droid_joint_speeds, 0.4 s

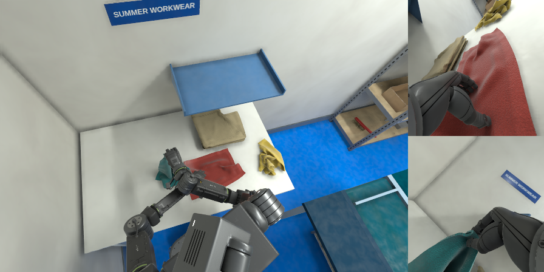R joints 6 12 -37 122 -41 -64 49, 515 -86 253, 64 -7 -77, 76 -8 64, 1, tips 13 26 105, 18 39 105, 5 39 104, -11 37 102, -23 51 91. L joints 46 0 -97 73 35 -38 21, 365 -185 14, 0 0 -100, -35 94 0, 60, tips 12 -3 105, 18 -76 105, 3 -75 105, -11 -75 103, -23 -76 91. Torso joints 851. Base. Camera 119 49 1214, 35 -32 -88, -59 -80 6

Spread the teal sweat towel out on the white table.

[0.00, 0.00, 0.00, 0.00, 0.00, 0.00, 0.00, 1.00, 0.000, 0.000, 0.000, 0.000, 0.000, 0.000, 0.000, 0.000, 0.000, 0.000, 0.000, 0.000, 0.000, 0.000, 0.000, 0.00, 0.00, 0.00, 0.00, 0.00, 0.00, 0.00, 0.50, 0.000, -0.008, -0.001, -0.001, 0.018, 0.000, -0.001, 0.018, -0.001, 0.000, 0.015, 0.000, 0.001, 0.017, 0.000, 0.000, 0.000, 0.000, 0.000]
